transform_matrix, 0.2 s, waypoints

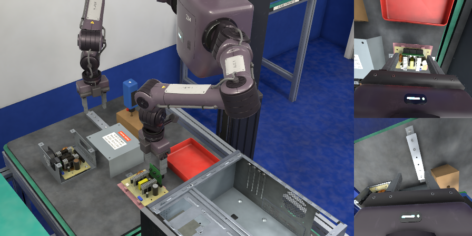R 463 -79 102, 0 0 -100, -99 -11 0, 61. L 349 291 102, -4 -1 -100, -30 96 0, 76. Base. Camera 716 1398 1183, -29 -74 -61, -93 36 2
right matrix: 0.108 -0.994 0.001 0.463 -0.994 -0.108 -0.001 -0.079 0.001 -0.001 -1.000 0.102; gripper: 0.061
left matrix: -0.954 -0.296 -0.041 0.349 -0.295 0.955 -0.015 0.291 0.043 -0.002 -0.999 0.102; gripper: 0.076
base: 0.000 0.000 0.000

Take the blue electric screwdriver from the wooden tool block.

right matrix: 0.108 -0.994 0.001 0.464 -0.994 -0.108 -0.002 -0.079 0.002 -0.001 -1.000 0.102
left matrix: -0.954 -0.295 -0.042 0.349 -0.295 0.955 -0.016 0.291 0.045 -0.003 -0.999 0.103
